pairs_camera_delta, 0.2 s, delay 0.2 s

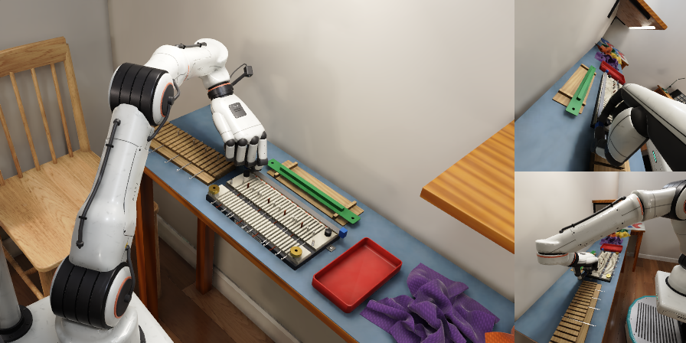R -27 -10 1471, -2 84 55, 60 44 -66, 0, tips 24 51 154, 26 81 156, 9 64 89, -14 60 80, -31 59 72. Base. Camera 936, 8 -78 -62

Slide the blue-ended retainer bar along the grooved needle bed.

position x=+0 y=-4 z=-3 rotation rx=-0.1 ry=-0.3 rz=-0.3 grip=+4 thumb thumb_x=+0 thumb_y=-3 thumb_z=+0 index index_x=+0 index_y=+2 index_z=+0 middle middle_x=+0 middle_y=+0 middle_z=+0 ring ring_x=+0 ring_y=-1 ring_z=+0 little little_x=+1 little_y=+0 little_z=+0 | base forward=+0 left=+0 turn_left=+0.0
